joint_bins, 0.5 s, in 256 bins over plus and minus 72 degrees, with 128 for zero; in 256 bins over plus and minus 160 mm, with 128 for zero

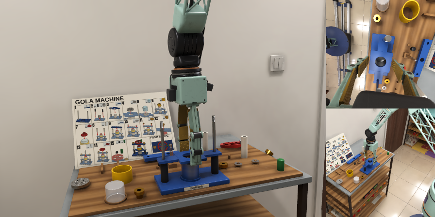R joints 8 43 106 0 31 -86, 780 -105 993, 0 0 -100, 98 -20 0, 96. Torso joints 234. Base. Camera 144 268 1270, 90 -41 -18, -42 -90 -6

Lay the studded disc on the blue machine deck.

125 123 126 128 135 131 114 128 128 128 128
